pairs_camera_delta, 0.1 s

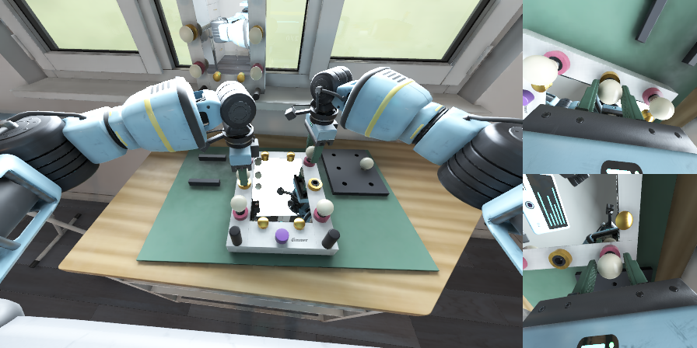R 162 -66 560, 0 67 74, -11 -73 67, 47. L -51 3 498, 0 68 74, -12 -73 67, 38. Base. Camera 459, 0 -67 -74

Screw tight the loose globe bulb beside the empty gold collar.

R: position x=+0 y=+0 z=+0 rotation rx=+0.0 ry=-17.2 rz=-18.8 | L: rotation rx=+0.0 ry=+18.2 rz=+19.9 grip=-3 | base forward=+0 left=+0 turn_left=+0.0
